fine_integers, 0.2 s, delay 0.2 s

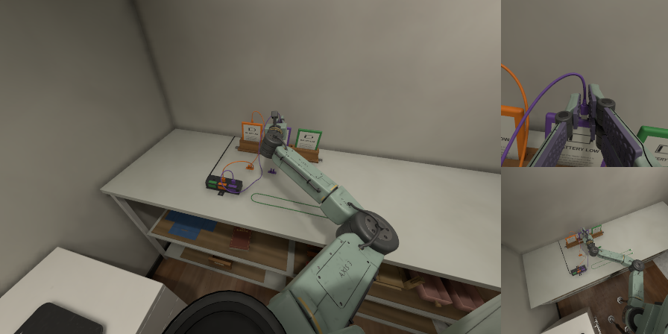R 869 -402 193, 81 -57 -10, -55 -82 16, 10. Base. Head -20 41. Camera 235 -29 543, 71 -26 -66, -34 -94 0
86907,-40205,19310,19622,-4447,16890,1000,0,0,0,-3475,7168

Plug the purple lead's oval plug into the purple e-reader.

86458,-40354,18701,18622,-5525,18654,0,-4,-3,2,-3465,7168
